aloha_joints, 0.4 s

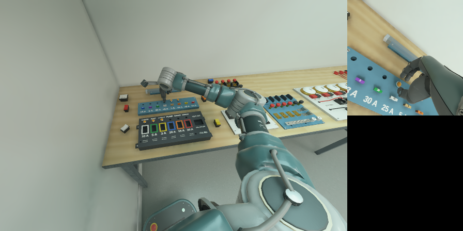R joints 70 47 -70 94 45 -77 61, 644 -206 53, 0 0 -100, 97 -26 0, 22, tips 15 28 124, 23 66 125, 7 65 125, -10 40 66, -21 39 59. Torso joints 597. Base. Camera 125 -36 516, 60 -27 -75, -41 -91 0
[1.226, 0.814, -1.224, 1.643, 0.779, -1.349, 1.072, 0.23, 0.015, 0.028, 0.124, 0.023, 0.066, 0.125, 0.007, 0.065, 0.125, -0.010, 0.040, 0.066, -0.021, 0.039, 0.059, 0.597, 0.000, 0.000, 0.000]

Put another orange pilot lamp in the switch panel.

[1.200, 0.815, -1.230, 1.642, 0.753, -1.318, 1.078, 0.24, 0.015, 0.028, 0.124, 0.024, 0.066, 0.126, 0.007, 0.065, 0.125, -0.010, 0.040, 0.065, -0.021, 0.039, 0.059, 0.597, 0.000, 0.000, 0.000]
